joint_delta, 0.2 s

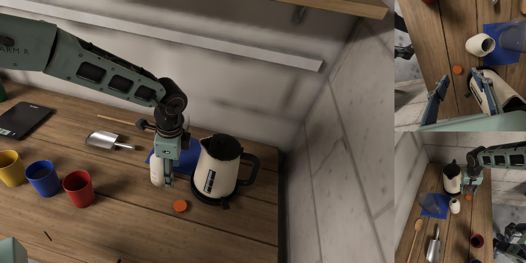R joints -54 31 -42 104 26 50 38, 494 180 180, 8 2 -100, 61 79 6, 66. Torso joints 429. Camera 283 -209 764, 43 59 -68, 86 -51 10

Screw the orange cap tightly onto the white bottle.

R572518565491480490312503
